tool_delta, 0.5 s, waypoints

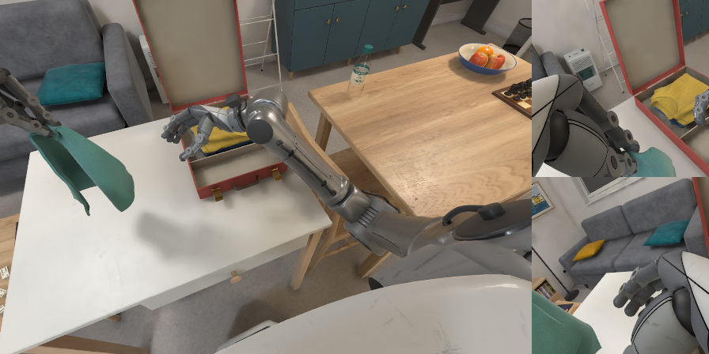R -207 438 418, -71 48 -52, -59 0 81, 60, tips 12 13 134, 25 89 135, 7 88 135, -11 89 131. L -382 307 339, 36 93 6, 16 0 -99, 0, tips 17 -40 135, 27 -55 136, 6 -57 135, -11 -51 131. Base. Head -24 53. Camera 679, 0 80 60, 100 0 0

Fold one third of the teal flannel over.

R500500500t500500500i500501500m500500500 L494498497500467500500t503475490i495514495m500506498r500499500 B500500500
